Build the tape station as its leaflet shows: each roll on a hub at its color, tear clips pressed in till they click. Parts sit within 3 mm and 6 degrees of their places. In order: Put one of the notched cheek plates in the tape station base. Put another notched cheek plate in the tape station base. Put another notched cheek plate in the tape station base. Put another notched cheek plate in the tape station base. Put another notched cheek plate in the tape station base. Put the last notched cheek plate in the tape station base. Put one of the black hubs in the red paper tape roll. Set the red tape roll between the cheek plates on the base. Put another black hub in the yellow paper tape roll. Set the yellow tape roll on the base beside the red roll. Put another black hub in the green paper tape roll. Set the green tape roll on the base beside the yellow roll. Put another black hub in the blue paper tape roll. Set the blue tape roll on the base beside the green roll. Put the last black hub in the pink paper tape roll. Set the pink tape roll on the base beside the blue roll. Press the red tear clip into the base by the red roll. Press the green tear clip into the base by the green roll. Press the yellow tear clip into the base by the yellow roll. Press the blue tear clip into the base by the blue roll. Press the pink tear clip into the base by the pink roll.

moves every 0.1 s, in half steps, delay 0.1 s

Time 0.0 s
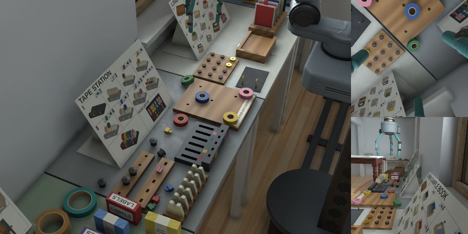C542 R516724637500600500456500410128e572638624

hold
B500503500
B500510500
B500519500
B500529500
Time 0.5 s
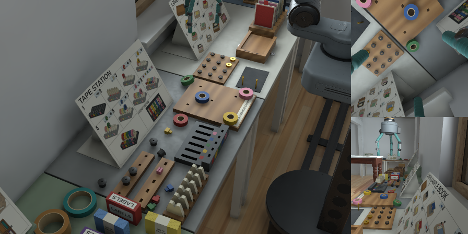C542 R514724634500600499456499410128e571638621

B500538500
B500546500
B499553500
B499558500
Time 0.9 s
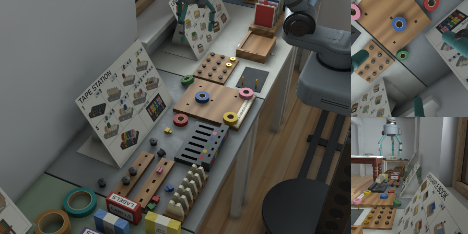C542 R506724616500600499456499410128e562638603

B500562500
B500565500
B500567500
B500567500
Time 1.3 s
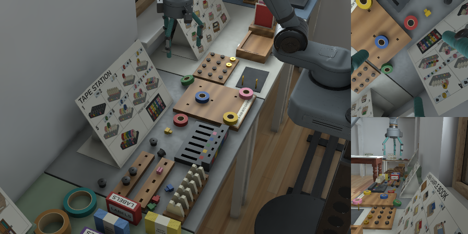C542 R491724587500600500456500410128e549638577

B499566500
B499562500
B500558500
B500553500
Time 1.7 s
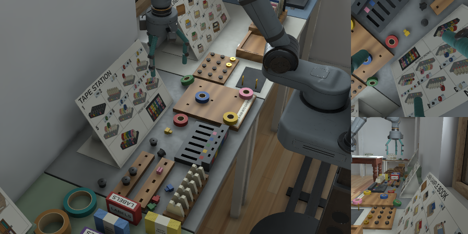C542 R481724564500600500456500410128e537638552

B500547500
B500538500
B500530500
B500521500
